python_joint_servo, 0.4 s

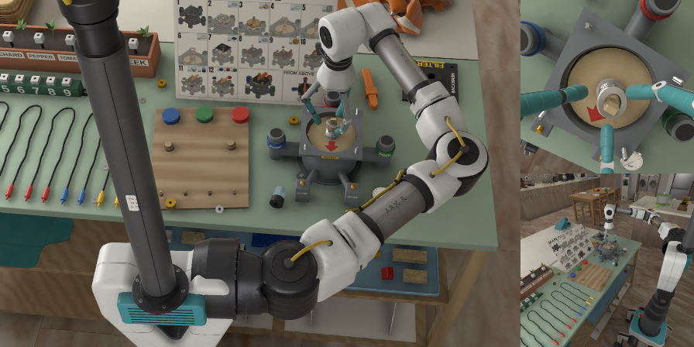R joints 96 56 -82 86 -91 99 -57, 579 -305 149, 1 0 -100, -6 -100 0, 46, tips 0 -30 200, 25 15 199, -25 15 199. Torso joints 293. Base. Camera -456 -204 1411, 57 4 -82, 4 -100 -2
arm.servo_j([1.668, 0.980, -1.428, 1.501, -1.583, 1.719, -0.988])
arm.gripper.move(0.046)
arm.move_thumb(0.000, -0.030, 0.200)
arm.move_index(0.025, 0.015, 0.199)
arm.move_middle(-0.025, 0.015, 0.199)
torso.move(0.293)
base.move(0.000, 0.000, 0.000)

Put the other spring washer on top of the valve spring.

arm.servo_j([1.632, 0.941, -1.421, 1.330, -1.485, 1.768, -1.275])
arm.move_index(0.025, 0.014, 0.198)
arm.move_middle(-0.026, 0.015, 0.199)
